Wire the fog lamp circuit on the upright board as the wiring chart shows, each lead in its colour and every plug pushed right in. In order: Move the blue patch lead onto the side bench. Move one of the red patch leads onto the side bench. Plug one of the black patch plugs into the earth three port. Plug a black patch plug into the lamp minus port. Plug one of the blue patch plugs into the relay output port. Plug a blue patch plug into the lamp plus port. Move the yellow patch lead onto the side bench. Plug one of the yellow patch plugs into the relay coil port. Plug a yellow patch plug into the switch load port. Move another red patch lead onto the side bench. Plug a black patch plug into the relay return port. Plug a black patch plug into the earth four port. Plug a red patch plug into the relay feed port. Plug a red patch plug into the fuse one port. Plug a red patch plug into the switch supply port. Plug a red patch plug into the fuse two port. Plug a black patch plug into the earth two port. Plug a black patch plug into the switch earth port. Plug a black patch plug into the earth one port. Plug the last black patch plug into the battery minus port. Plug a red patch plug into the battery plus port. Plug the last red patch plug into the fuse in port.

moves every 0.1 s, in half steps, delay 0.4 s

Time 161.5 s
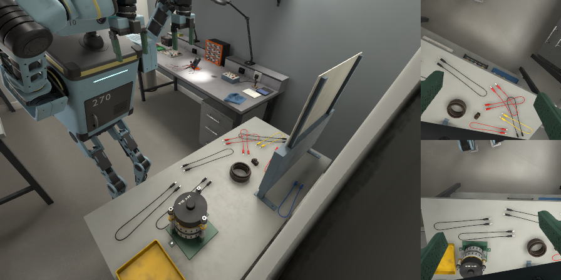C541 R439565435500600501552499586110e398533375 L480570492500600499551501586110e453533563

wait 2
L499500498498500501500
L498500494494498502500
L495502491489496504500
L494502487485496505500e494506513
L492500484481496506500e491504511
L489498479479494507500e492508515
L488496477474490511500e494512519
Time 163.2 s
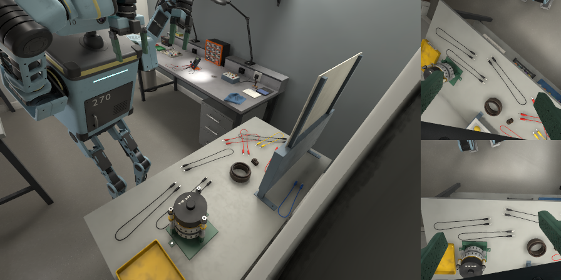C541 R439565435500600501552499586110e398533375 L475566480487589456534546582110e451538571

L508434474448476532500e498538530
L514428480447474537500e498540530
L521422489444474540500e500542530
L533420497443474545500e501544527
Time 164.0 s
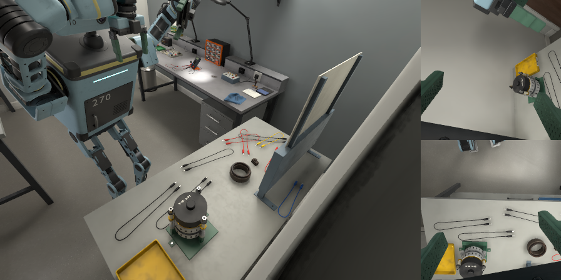C541 R439565435500600501552499586110e398533375 L478540469486523404477594526110e449552584

L580466536454476564500e513550514
L589486539457474567500e518552511
L594506542460476570500e520552508
L595528538464478574500e524552502
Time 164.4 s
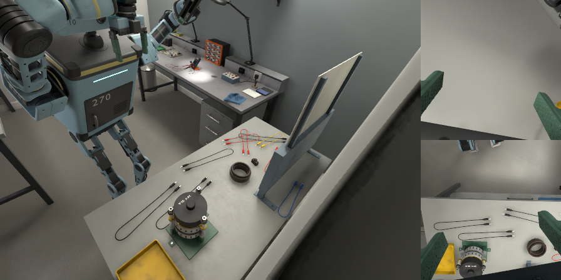C541 R439565435500600501552499586110e398533375 L490525474506482402440578482110e450562589

L592552530471480575500
L583572520477482575500e528546495
L572588512481484576500e531546492
L557606500486486577500e533542487
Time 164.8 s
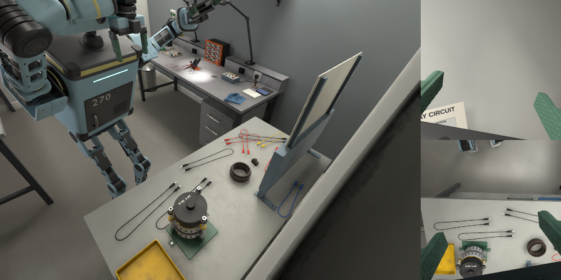C541 R439565435500600501552499586110e398533375 L510524482538465415417528452110e453573591

L539618491491488575500e532538487
L520622483498492575500
L506628479503494573500
L499634477508494573500e540534476
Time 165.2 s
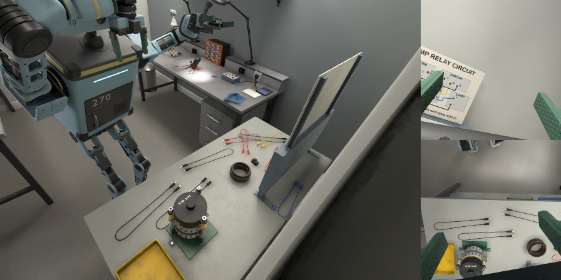C541 R439565435500600501552499586110e398533375 L527542486565482426425472441110e459583590

L495640474509494575500e545540466
L491646467508494580500e549542458
L481650464510494581500e551548451
L466642463514494578500e549550445
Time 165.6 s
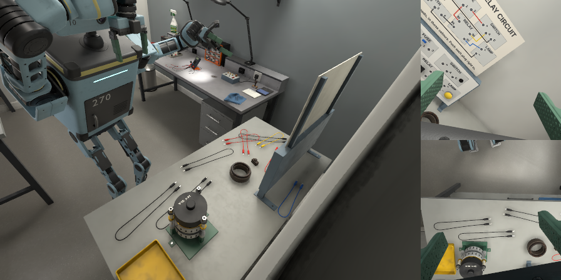C541 R439565435500600501552499586110e398533375 L530569482570519431455437437110e466590587

L451632466516496573500e544550443
L440614472521498567500
L433600478523500562500
L430584481525502555500
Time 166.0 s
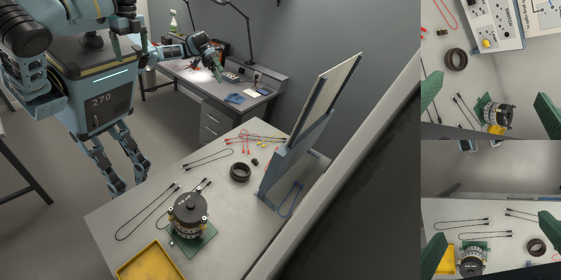C541 R439565435500600501552499586110e398533375 L526601475549560436500427431110e476599578

L432572487527504548500
L434560491527504542500e521534451
L439550495525504536500e516534454
L444540498524506532500e512528460
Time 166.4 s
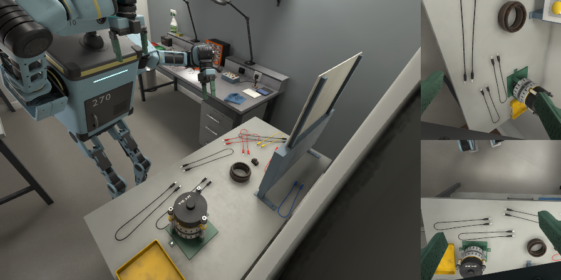C541 R439565435500600501552499586110e398533375 L513624470513585448533447422110e484609567

L449530500522506528500e511522465
L456524502518506523500e509518470
L465518501517506518500e506516475
L472512503513506514500e505512477
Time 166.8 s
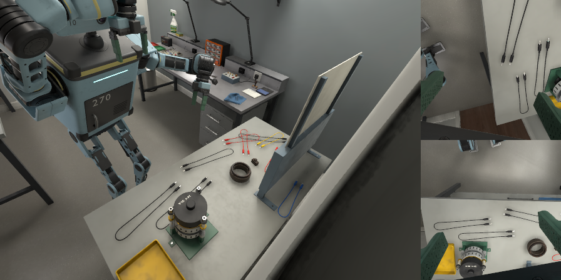C541 R439565435500600501552499586110e398533375 L499637468485593466542475413110e488616557

L478510503510506511500
L486508503509504508500
L494502500
hold
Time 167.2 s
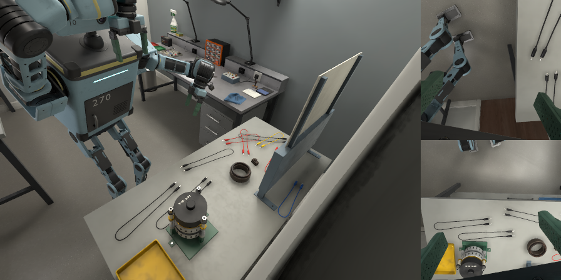C541 R439564435500600501552499586110e398533375 L490641469469593480541494409110e490620550

L498500501
hold
hold
hold
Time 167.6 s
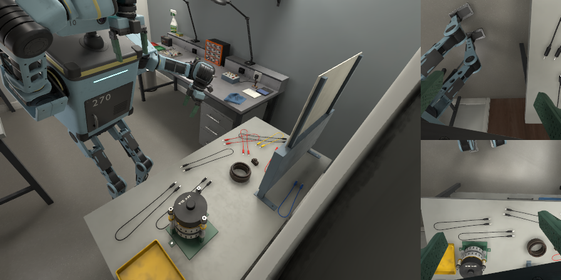C541 R439565435500600501552499586110e398533375 L487642469464592485539500408110e491621547

B507500496
B518500490
B530501483
B542501477
B552501472
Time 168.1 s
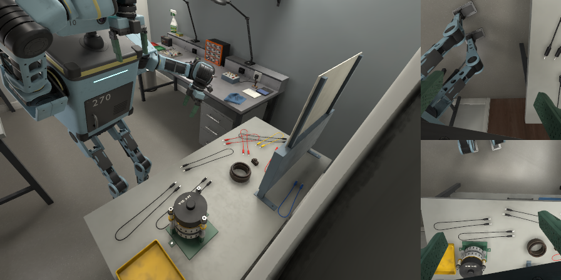C541 R439565435500600501552499586110e398533375 L487642469464592485539500408110e491621547

B558500468
B562500466
B564500465
B563500465
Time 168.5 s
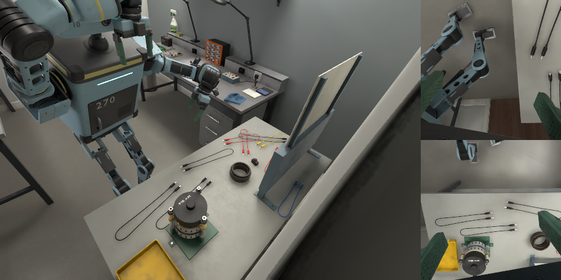C541 R447564426500600501556499583110e403533368 L496642458464592486534500406110e505621535

B558500467
B552501470
B544501475
B533501481
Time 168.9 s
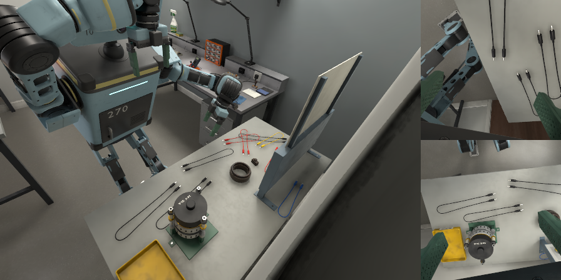C541 R465565405500600501564499577110e415533351 L517642431463592490525500403110e533621508

B521500488
B509500495
hold
hold
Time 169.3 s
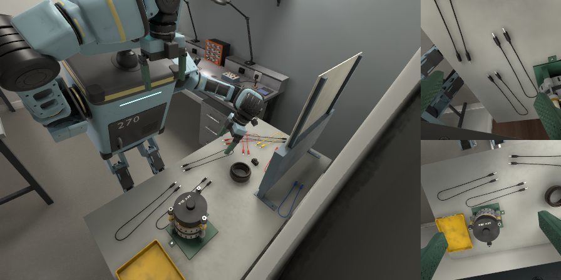C541 R479565384500600501571499571110e424533336 L534643406462592494516500401110e556621481

hold
hold
hold
hold
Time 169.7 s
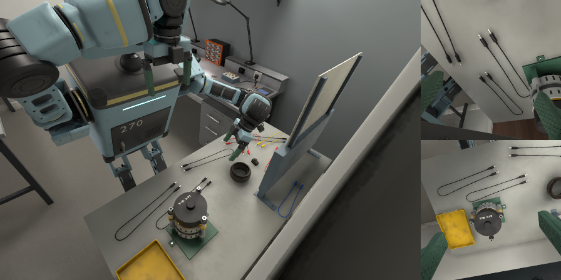C541 R482565379500600501572499569110e426533332 L537643400462592495514500401110e561621474

hold
L500500500
hold
R497504497 L501502497499500498485
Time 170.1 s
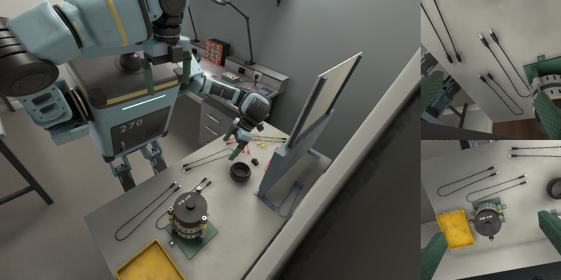C541 R482565379500600501572499569110e426533332 L537643400462592495514500401110e561621474

R477524476 L505522490501504489500e504490494
R452550453 L511546482503510478469e508482485
R435568433 L516560473504512469500e504492475
R428576425 L519564468503512465479
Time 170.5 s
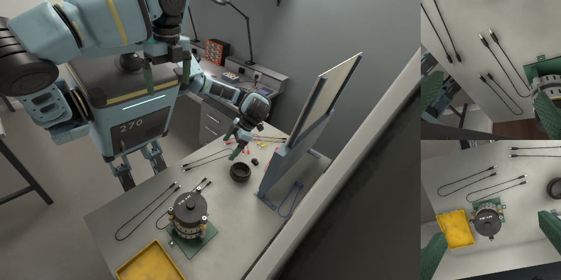C541 R482565379500600501572499569110e426533332 L537642400462592495514500401110e561621474

R428578425 L519568468500514464500
R429578429e417558437 L518568471500514464479
R428576429501498502500e408558447 L518568471500514464500
R427576428e404564454 L519568470499514465479
